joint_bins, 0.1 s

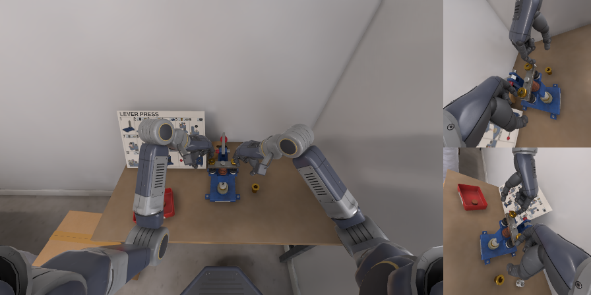R joints 41 42 -62 108 50 -85 -7, 455 -82 249, 0 0 -100, 65 76 0, 29, tips 15 14 124, 16 72 125, 6 44 74, -10 40 66, -21 39 59. L joints -6 30 -2 101 26 -101 -31, 485 69 249, 0 0 -100, -63 78 0, 32, tips 15 -15 124, 15 -80 126, 6 -43 74, -10 -40 66, -22 -39 60. Torso joints 653. Base. Head 0 49. Camera 109 0 752, 66 0 -75, 0 -100 0

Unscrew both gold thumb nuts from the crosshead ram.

125 130 130 124 129 130 128 86 128 128 128 128 129 128 128 128 128 128 128 128 128 128 128 128 128 128 129 128 128 128 83 128 128 128 128 128 128 128 128 128 128 128 128 128 128 128 128 128 128 128 128 128
